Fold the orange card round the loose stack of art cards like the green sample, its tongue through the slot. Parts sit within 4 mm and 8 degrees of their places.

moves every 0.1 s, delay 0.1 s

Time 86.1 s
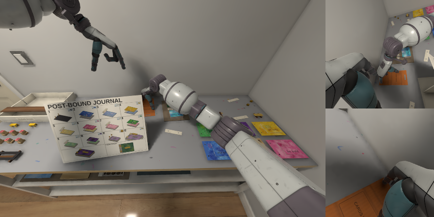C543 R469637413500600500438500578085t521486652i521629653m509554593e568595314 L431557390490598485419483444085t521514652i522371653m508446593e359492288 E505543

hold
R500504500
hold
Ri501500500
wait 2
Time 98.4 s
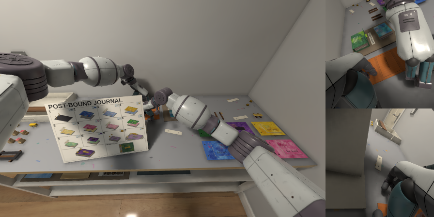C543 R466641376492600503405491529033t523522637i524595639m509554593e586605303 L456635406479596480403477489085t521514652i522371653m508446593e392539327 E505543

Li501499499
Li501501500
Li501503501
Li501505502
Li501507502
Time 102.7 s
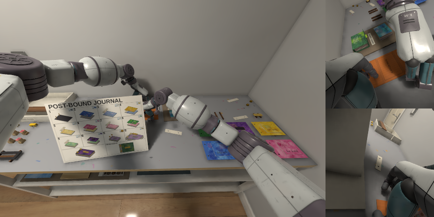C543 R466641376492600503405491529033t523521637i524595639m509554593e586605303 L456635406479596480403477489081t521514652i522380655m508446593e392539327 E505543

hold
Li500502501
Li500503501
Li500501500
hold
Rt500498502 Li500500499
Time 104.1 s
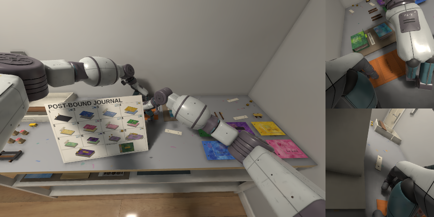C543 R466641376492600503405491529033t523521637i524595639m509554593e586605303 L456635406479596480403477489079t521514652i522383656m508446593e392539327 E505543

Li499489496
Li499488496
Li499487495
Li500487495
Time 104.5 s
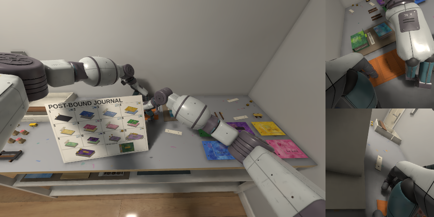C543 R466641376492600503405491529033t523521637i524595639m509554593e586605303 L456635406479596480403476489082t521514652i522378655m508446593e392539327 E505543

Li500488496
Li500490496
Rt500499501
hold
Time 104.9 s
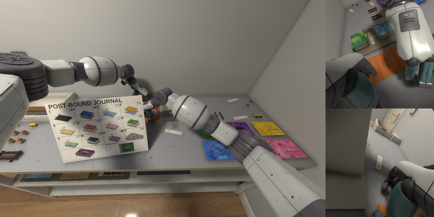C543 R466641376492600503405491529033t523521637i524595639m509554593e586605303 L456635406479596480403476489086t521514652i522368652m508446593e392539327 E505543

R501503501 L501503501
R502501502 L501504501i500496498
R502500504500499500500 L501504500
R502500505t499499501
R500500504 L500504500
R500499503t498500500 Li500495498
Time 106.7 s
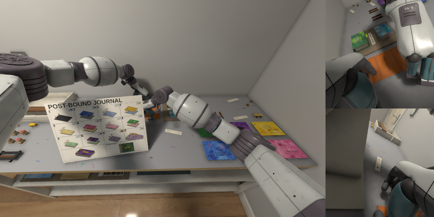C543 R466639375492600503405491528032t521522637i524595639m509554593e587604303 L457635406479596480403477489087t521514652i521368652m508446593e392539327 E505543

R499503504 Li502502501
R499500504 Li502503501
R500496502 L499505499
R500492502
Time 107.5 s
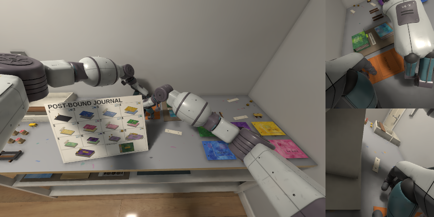C543 R466636377492600503404491527033t523521637i524595639m509554593e586603304 L457635406480596480403477488086t521514652i522369651m508446593e392539327 E505543

R499481509501496500500 Li502509503
R498478513501494500500 Li502511504
R497478516501493500500 Li502513504
R496479517502493500500 L498506499i501512503
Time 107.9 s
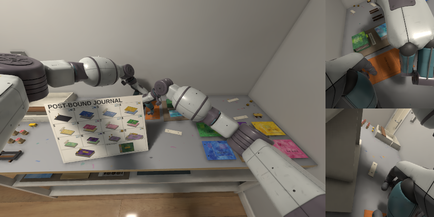C543 R466629381492600504403491521033t523521637i524595639m509554593e584598308 L457635406480596480403477488085t521514652i522371652m508446593e391539327 E505543

R497484518502493500500e489483513 Li501511503
R497487518502493499500 Li500510502
R499495505501495499500 Li500509502
R501504486501497500500
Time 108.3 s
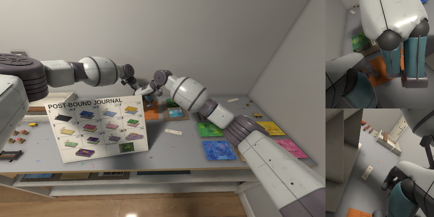C543 R465621388492599506401491511033t523521637i524595639m509554593e579591313 L457635406480596480403478489081t521514652i523379655m508446593e391540327 E505543

R503506474 Li499507502
R504500474 Li499506501
R502496483 Li499503500
Li500501500
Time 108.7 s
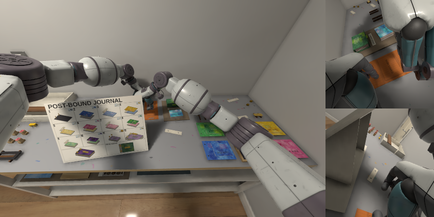C543 R465621380491599507401491508033t523521637i524595639m509554593e584594311 L457635406480596480403478489079t521514652i522383656m508446593e391540327 E505543

Li500500499
hold
Li500501500
Li500501501
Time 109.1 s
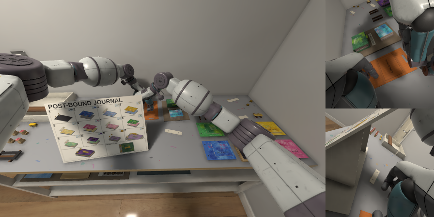C543 R466621378491599507401491508033t523521637i524595639m509554593e585594310 L457635406480596480403478489080t521514652i522381655m508446593e392539327 E505543

Li500502501
R500502502
hold
hold
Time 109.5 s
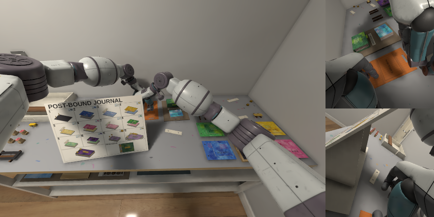C543 R466621378491599507401491508033t523521637i524595639m509554593e585594310 L457635406480596480403478489080t521514652i522381656m508446593e391540327 E505543

hold
Li499501500
hold
Li499500500
hold
hold
Li500499499
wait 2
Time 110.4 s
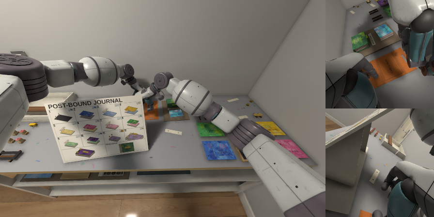C543 R466621378491599507401491508033t523521637i524595639m509554593e585594310 L457635406480596480403478489080t521514652i522381655m508446593e391539327 E505543

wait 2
Li500501501
Li500502501
hold
Li500502500
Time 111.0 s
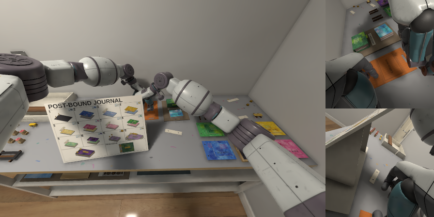C543 R466621378491599507401491508033t523521637i524595639m509554593e585594310 L457635406480596480403478489080t521514652i522381655m508446593e391539327 E505543

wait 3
Li499502501
Li499503501
hold
hold
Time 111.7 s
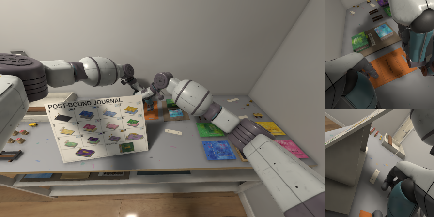C543 R466621378491599507401491508033t523521637i524595639m509554593e585594310 L457635406480596480403478489080t521514652i522382655m508446593e391539327 E505543

hold
Li500502500
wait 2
Li500503501
Li500504501
Li500503501
Li500501500
hold
Li500499500
Li500501500
Li499500500
Li499499499
Li499500500
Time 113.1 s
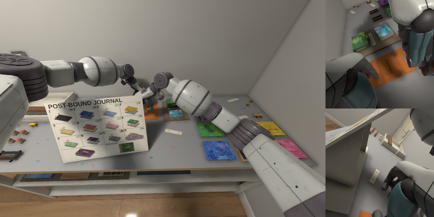C543 R466621378491599507401491508033t523521637i524595639m509554593e585594310 L457635406480596480403478489080t521514652i522381655m508446593e391539327 E505543

hold
Li500499500
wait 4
Li500498499
hold
Li500499500
Li499501501
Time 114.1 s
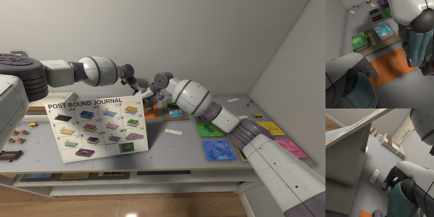C543 R466621378491599507401491508033t523521637i524595639m509554593e585594310 L457635406480596480403478489080t521514652i522380655m508446593e391539327 E505543

Li499502501
Li499499499
Li499497499
Li500496499
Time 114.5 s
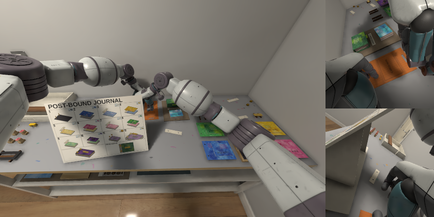C543 R466621378491599507401491508033t523521637i524595639m509554593e585594310 L457635406480596480403478489080t521514652i522381656m508446593e391540327 E505543

Li500498499
Li500497499
hold
Li499500501
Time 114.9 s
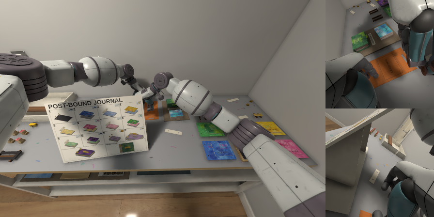C543 R466621378491599507401491508033t523521637i524595639m509554593e585594310 L457635406480596480403478489081t521514652i522380655m508446593e392539327 E505543

hold
Li499497499
hold
Li500495498
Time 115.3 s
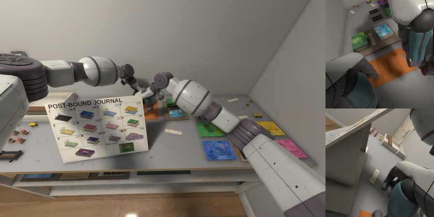C543 R466621378491599507401491508033t523521637i524595639m509554593e585594310 L457635406480596480403478489080t521514652i522381656m508446593e391539327 E505543

Li500494498
Li500496499
Li499498500
Li499499500
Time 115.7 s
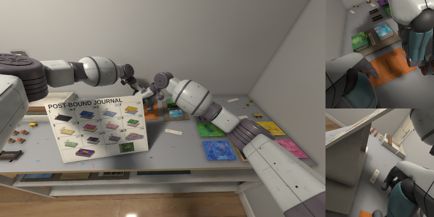C543 R466621378491599507401491508033t523521637i524595639m509554593e585594310 L457635406480596480403478489081t521514652i522379655m508446593e392539327 E505543

Li499497499
Li499496498
hold
hold
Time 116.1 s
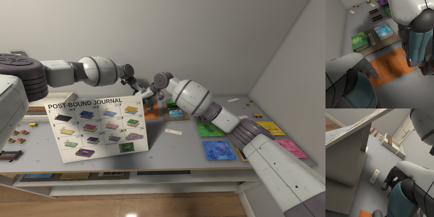C543 R466621378491599507401491508033t523521637i524595639m509554593e585594310 L457635406480596480403478489081t521514652i522380655m508446593e391539327 E505543

Li500497500
Li500498500
Li500499500
Li500499500
Li499500500
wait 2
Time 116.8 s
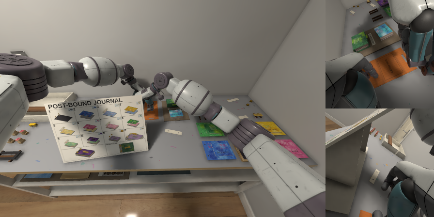C543 R466621378491599507401491508033t523521637i524595639m509554593e585594310 L457635406480596480403478489080t521514652i522380655m508446593e391539327 E505543

hold
Li499500500
Li500501500
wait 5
Li500501501
Li500502501
hold
hold
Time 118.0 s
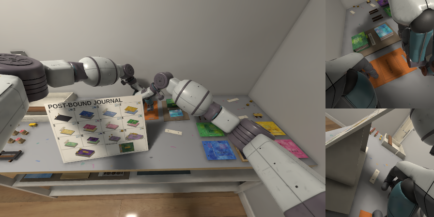C543 R466621378491599507401491508033t523521637i524595639m509554593e585594310 L457635406480596480403478489080t521514652i522381656m508446593e391540327 E505543

Li500501500
Li500500499
Li500499499
R499508497499503500500
R497520490497508500500
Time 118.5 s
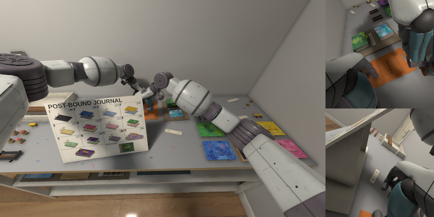C543 R466621378491599506401491508033t523521637i524595639m509554593e585594310 L457635406480596480403478489080t521514652i522381655m508446593e391539327 E505543

R497530488497510500500 Li499501501
R498531492498510500500 Li499502501
R499529499498508501500
R500527504498506501500e500510493 Li500502500
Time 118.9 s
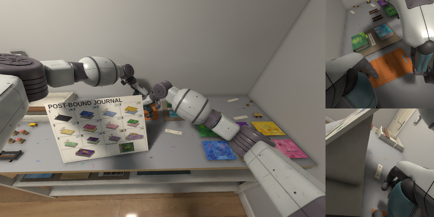C543 R465632374492600504403491522033t523521637i524595639m509554593e587600306 L457635406480596480403478489080t521514652i522381655m508446593e391540327 E505543

R500522506499504500500 Li500501500
R500516504 Li500502500
R500511501 Li500501500
hold
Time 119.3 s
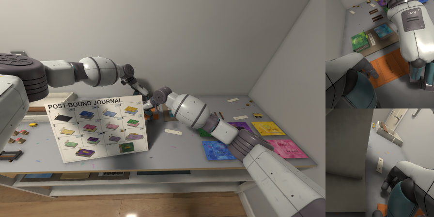C543 R465640375492600503404491527033t523521637i524595639m509554593e586604304 L457635406480596480403478489080t521514652i522381655m508446593e392540327 E505543

hold
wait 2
Li500502501
hold
hold
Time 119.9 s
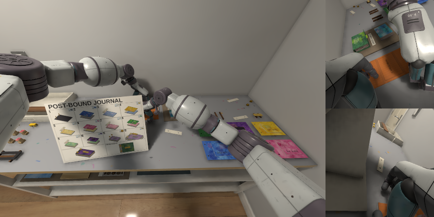C543 R465641375492600503404491527033t523521637i524595639m509554593e586605303 L457635406480596480403478489080t521514652i522381655m508446593e392540327 E505543

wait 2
Li499500500
hold
R500501502 Li499499499
R500502504500501500500 Li500498499
R500502506 Li500498499
R499502507
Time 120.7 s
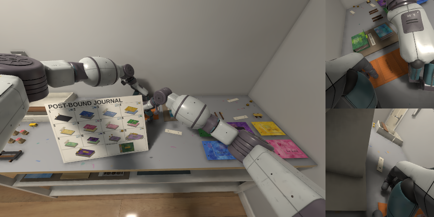C543 R465641375492600503404491527033t523521637i524595639m509554593e586605303 L457635406480596480403478489080t521514652i522381655m508446593e392540327 E505543

R499502506
R499501504
R500500503
R500499503t498501500 Li499500500
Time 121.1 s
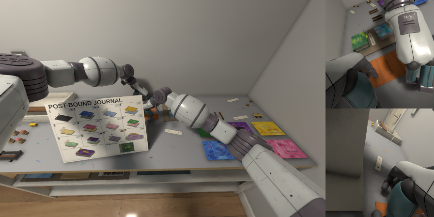C543 R465641377492600503404491528034t525521637i524595639m509554593e585604304 L457635406480596480403478489081t521514652i522380655m508446593e392540327 E505543

R500497503t497501500 Li500501500
R499495503t496502500
R499493504
R499492506 Li500502501
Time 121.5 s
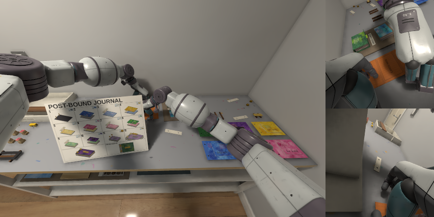C543 R465639377492600503404491528034t526520638i524595639m509554593e585604305 L457635406480596480403478489080t521514652i522380655m508446593e392540327 E505543

R500493504t495502499
R501500497 Li501503501
R501507492t494503499 Li501504501
R501512494
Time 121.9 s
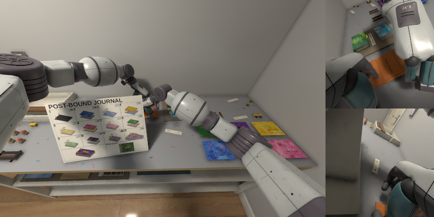C543 R465637377492600503404491528033t524521637i524595639m509554593e585603305 L457635406480596480403478489080t521514652i522381655m508446593e392540327 E505543

R500511498t499500500
R500509502t503499500 Li501502501
R499505504
R499502505 Li501500500
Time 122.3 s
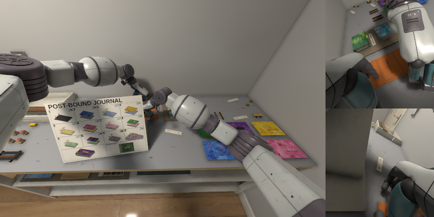C543 R465641375492600503404491527032t521523637i524595639m509554593e586605303 L457635406480596480403478489080t521514652i522382656m508446593e391540327 E505543

R499499505t501499501 Li500499499
R500495504 Li500498499
R500491503
R500489503500499500500 Li500501501
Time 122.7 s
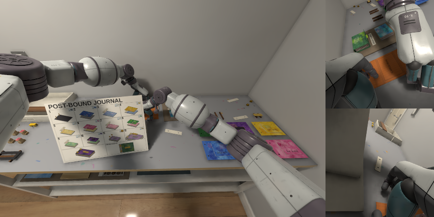C543 R465640377492600503404491527033t525521638i524595639m509554593e585604304 L457635406480596480403478489080t521514652i522381655m508446593e392540327 E505543

R499487504500497500500
R499485506500496500500 Li500499500
R498482508501496500500t497500500e497487510 Li501498499
R498480512501495500500t497501499e495484512 Li501496498
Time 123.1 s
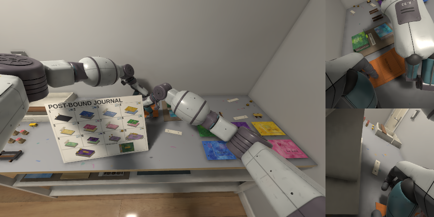C543 R464634378492600503404491525034t526521638i524595639m509554593e584602306 L457635406480596480403478489080t521514652i522381656m508446593e392540327 E505543

R498479515501494500500t496501499 Li501496498
R497480519502492500500t495501499 Li501496499
R497483520502492500500
R497485520502492500500t497501500 Li500498500
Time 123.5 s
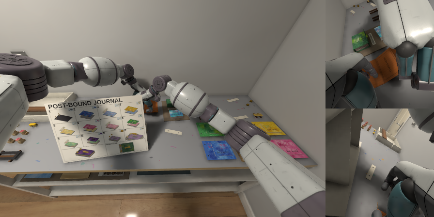C543 R464625383492600505402491517033t524521637i524595639m509554593e582595311 L457635406480596480403478489081t521514652i522379654m508446593e391539327 E505543

R498490513501493500500 Li500499500
R500500494501496500500 Li500500501
R502507477t500501500 Li500501500
R504504472 Li500501500
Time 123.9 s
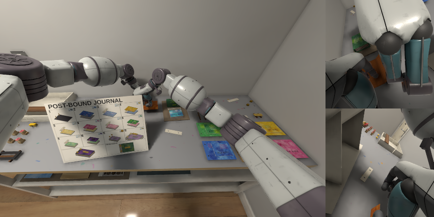C543 R463621387491599506401491507033t521522637i524595639m509554593e578592313 L457635406480596480403478489081t521514652i522380655m508446593e392539327 E505543

R503497479t501500500 Li500500499
R501498489t502499500 Li500501501
R500501497 Li501502501
Li501500500
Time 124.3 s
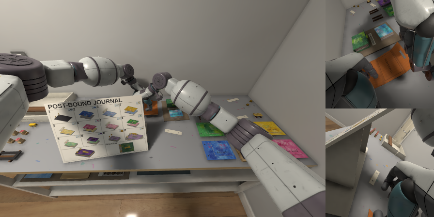C543 R464621377491599507401491507033t522522637i524595639m509554593e583595310 L457635406480596480403478489080t521514652i522381655m508446593e391539327 E505543

Li501498499
Li500497499
Li500499500
Li500498499
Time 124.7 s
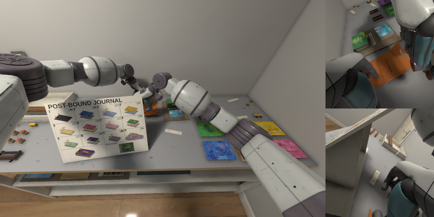C543 R464621377491599506401491507033t523521637i524595639m509554593e584595310 L457635406480596480403478489081t521514652i522380655m508446593e391539327 E505543

Li500499500
hold
Li500501501
Li500499500
Li500498499
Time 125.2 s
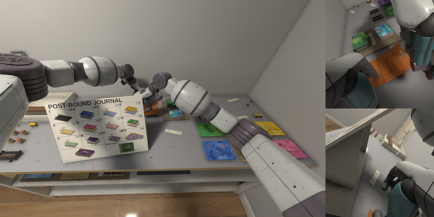C543 R464621377491599506401491507033t523521637i524595639m509554593e584595310 L457635406480596480403478489080t521514652i522381656m508446593e391539327 E505543

Li500497499
Li500496499
Li500497499
R505499502501500497500 Li500497499
R518494506505501492500
